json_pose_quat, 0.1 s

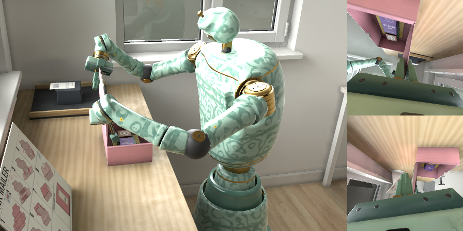R 569 -261 181, 33 67 -66, -94 13 -33, 0. L 588 43 170, -12 -78 -61, 99 -14 -1, 7. Base. Camera 828 1312 839, -33 -83 -45, -94 35 4
{"right": {"position": [0.569, -0.261, 0.181], "rotation": [0.387, -0.645, 0.645, 0.134], "gripper": 0.000}, "left": {"position": [0.588, 0.043, 0.170], "rotation": [0.284, 0.676, 0.591, -0.336], "gripper": 0.007}, "base": [0.000, 0.000, 0.000]}

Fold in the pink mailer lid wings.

{"right": {"position": [0.574, -0.255, 0.174], "rotation": [0.388, -0.646, 0.645, 0.128]}, "left": {"rotation": [0.284, 0.675, 0.593, -0.334], "gripper": 0.003}}
